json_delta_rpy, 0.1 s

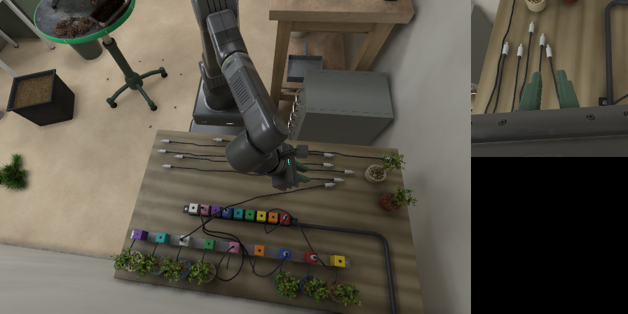R 547 343 116, -9 69 -72, 99 15 2, 20. Base. Camera 785 221 740, -40 -11 -91, -11 99 -7

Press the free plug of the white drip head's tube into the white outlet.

{"arm": {"position": {"x": -0.3, "y": 2.5, "z": -3.4}, "rotation": {"roll": 0.3, "pitch": 0.3, "yaw": -0.2}}}
